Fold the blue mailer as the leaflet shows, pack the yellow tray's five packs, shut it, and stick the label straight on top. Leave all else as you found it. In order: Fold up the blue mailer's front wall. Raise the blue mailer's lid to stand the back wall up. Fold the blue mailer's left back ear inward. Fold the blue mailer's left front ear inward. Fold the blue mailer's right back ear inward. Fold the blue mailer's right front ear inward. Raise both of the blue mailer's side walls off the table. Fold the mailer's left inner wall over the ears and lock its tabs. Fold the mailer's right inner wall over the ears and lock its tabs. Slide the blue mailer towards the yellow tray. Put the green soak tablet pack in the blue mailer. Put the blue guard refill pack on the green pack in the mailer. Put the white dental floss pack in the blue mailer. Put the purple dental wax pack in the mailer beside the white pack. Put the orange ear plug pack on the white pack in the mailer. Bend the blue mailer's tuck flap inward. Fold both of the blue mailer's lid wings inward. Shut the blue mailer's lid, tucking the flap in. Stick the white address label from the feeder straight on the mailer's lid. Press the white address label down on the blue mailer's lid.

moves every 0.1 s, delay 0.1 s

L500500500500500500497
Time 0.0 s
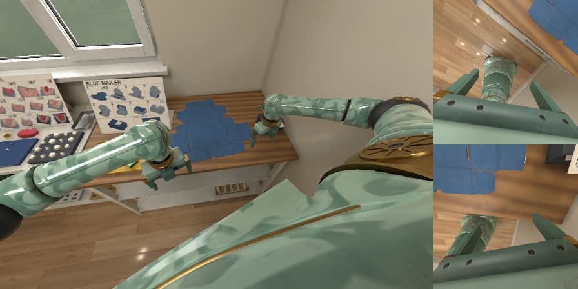C553 R557639354500600500587500549110e609559311 L466618299500600501587500549110e405566258

R489494502500494501500 L501497504500504500500
R473485505500483503500 L503492512500511500500
R462480508501477504500 L503490517500515501497
R460480508501476505497 L503489519500515501495
R460480508501475505500 L504489519500516500500
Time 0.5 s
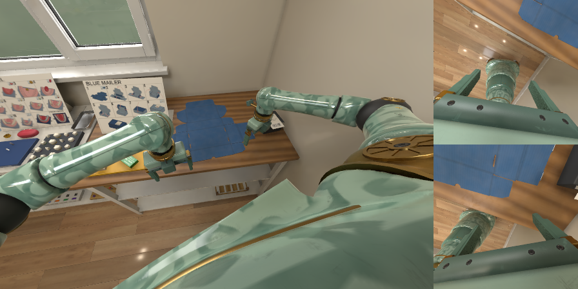C553 R545633357495600500572503569107e605562314 L467615304499600500594501533102e408565261

R460479508500475504500 L504489518500516500497
R460479507500476504500 L503489518501515500500
R460479507501476505500 L503490518501515501497
R460479507501476505500 L504489518501516501500e515499508
R460479507501476505497 L504489518500516500497
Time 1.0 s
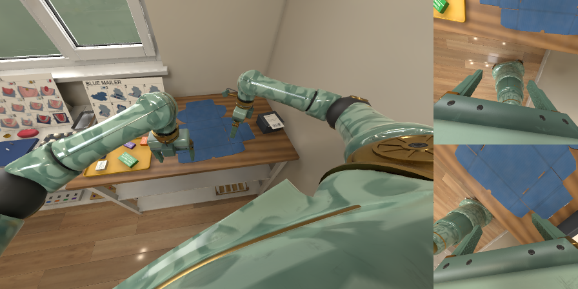C553 R523622362487599497532507594107e592566322 L470609315498600501600502504096e415562266

R460480507501476504500 L504490518500515500500
R460480507501476504500 L504489518501515501500
R461479507501476505500 L504489518501515501500
R461478507501476505500 L503489518501515501495
R461479507501476505500 L503489518501515500500
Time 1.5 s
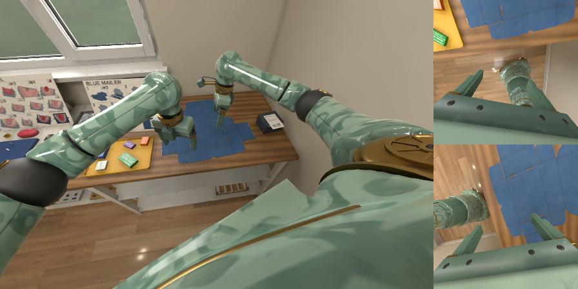C553 R501611366482598490485507599104e572567330 L472603325498600501597502474088e423560270

R460479507501476505497 L504489518501516500497
R461479507501476505500 L504489518500516501500
R461479507501476504500 L504489518500515501497
R461479507501476504500 L504489519501515501500
R460479507502476505500 L504489519501516500500
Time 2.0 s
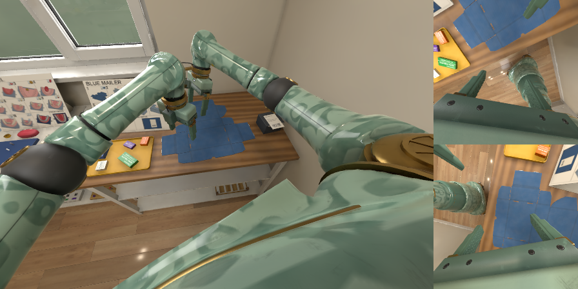C553 R479600370480596481442504581101e547560334 L474598335497600501585503447082e433555274

R471485505502483504500 L503492513501511500500
R488493501501493502500
L501499500501501501500
L501499500
hold
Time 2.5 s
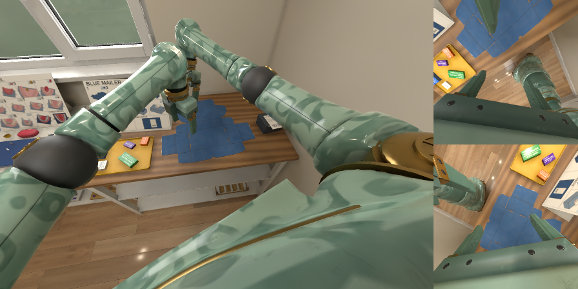C553 R470595372480596478426500567101e530552332 L475595339497600502577504436082e440552276

hold
hold
hold
hold
L500499498
hold
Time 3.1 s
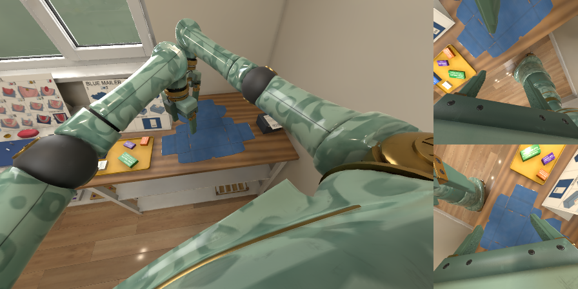C553 R470595372480596478426500568101e531552332 L475595339497600502577504436082e440552276

L500500499
hold
hold
B500500499
B503503494
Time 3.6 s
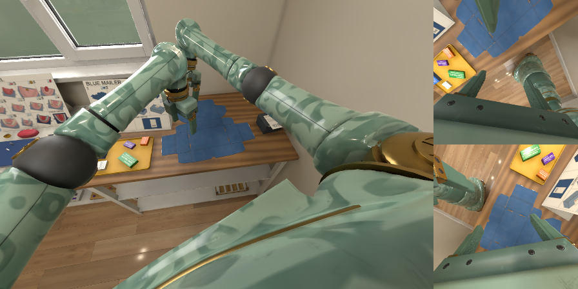C553 R470595372480596478426500568101e531552332 L475595339497600502577504436082e440552276

B507508485
B512513476
B516517468
B518520461
B521523456
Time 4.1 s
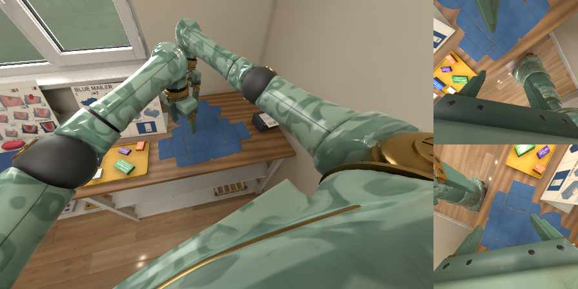C553 R470595372480596478426500568101e531552332 L475595339497600502577504436082e440552275

B522524454
B522523455
B520522458
R501499500 B518519463
L501499499 B514515471
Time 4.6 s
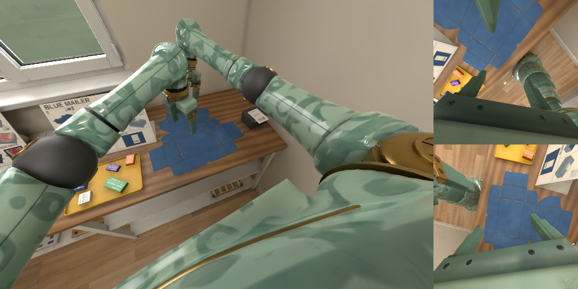C553 R470595372480596478426500568101e531552332 L475595339497600502577504436082e441552275

B510511479
B505506489
B503505492
B505512481
B510523464
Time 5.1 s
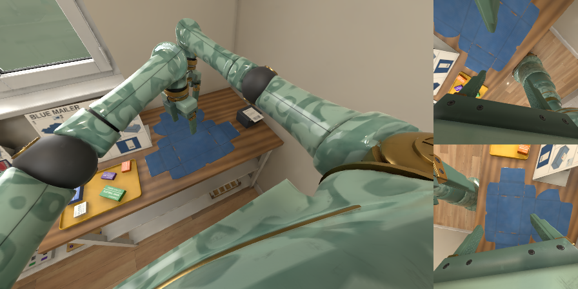C553 R470595372480596478426500568101e530552332 L475595339496600502577504436082e440552276

B515531450
B519537441
B520539439
B518537442
B515531451
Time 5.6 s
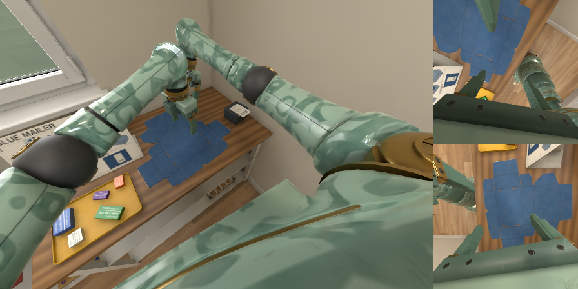C553 R470595372480596478426500568101e531552333 L475595339497600502577504436082e441552275

B510522465
B505511482
hold
hold
hold
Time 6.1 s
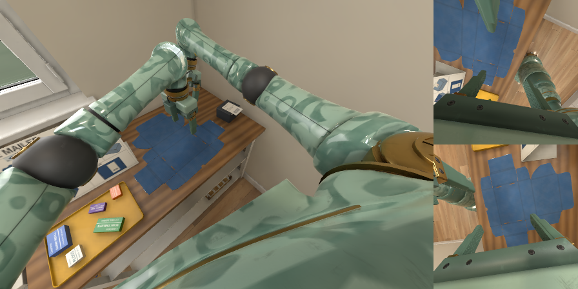C553 R470595372480596478426500568101e531552332 L475595339497600502577504436082e440552276

hold
hold
hold
hold
R500500499 L500500499
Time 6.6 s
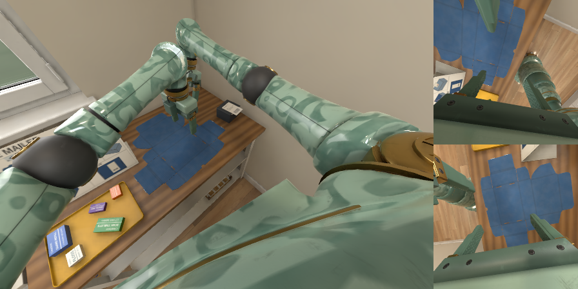C553 R470595372480596478426500568101e531552332 L475595339497600502577504436082e440552276

R500504499e500505500 L500504499e499503501
R500509500e500511501 L500509500e498508501
R500514500e500518502 L500513500e497514502
R500518500e501522503 L500517500e496518503
R500522500e502525503 L500522500e496521503
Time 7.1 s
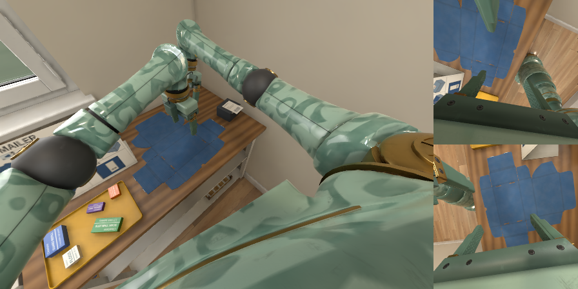C553 R470595371480596478426500568101e531553332 L475596338497600502577504436082e439551276

R500524500e502526503 L500524500e496522503
R500523500e502525504 L500523499e496521503
R500519499e503522504 L500519499e495519503
R500517499e503520505 L500516500e496517504
R500518499e502521505 L500518500e496518504
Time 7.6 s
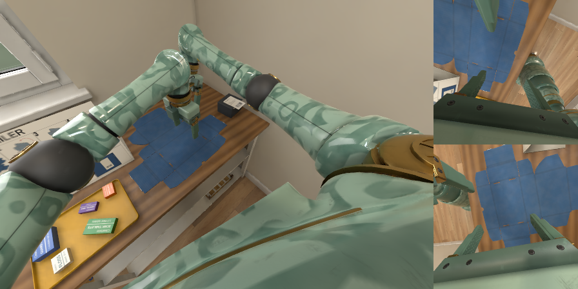C553 R472597369480596478426500568101e534556331 L477597336497600502577504436082e438552275

R501518500e502522505 L500519499e495518504
R501518500e503521505 L500518499499500500500e495517504
R500518499e503521505 L501517499e495517504
R500518499e502521506 L501518500e495518504
R500518500e502521506 L500518500e494519504
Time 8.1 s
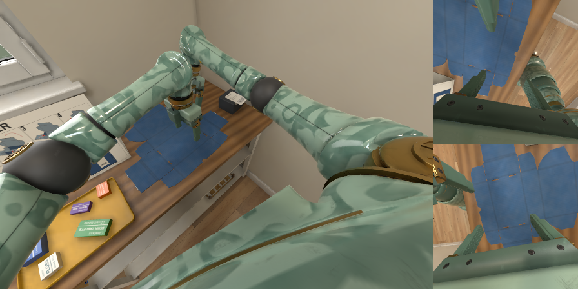C553 R473597366480596478426500568101e537557331 L478597333497600502577504436082e437552274

R500519500e503521506 L500519499e493519504
R500519499e503521506 L500519499e493519505
R500518499499500500500e503521506 L500518500e493517505
R501519499e503522507 L500519500e493518505
R501520500e504522507 L500520500e493519505
